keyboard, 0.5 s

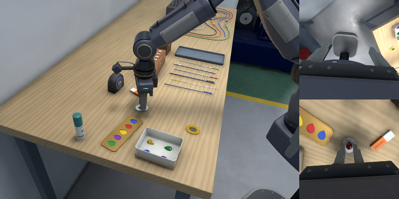R 2 530 639, 0 100 0, -15 0 99, 21. L 282 286 195, 0 100 0, -59 0 81, 110. Camera 555, 3 63 78, 100 -5 0

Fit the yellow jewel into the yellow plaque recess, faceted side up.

R> d13 r33 s87 i2 e16
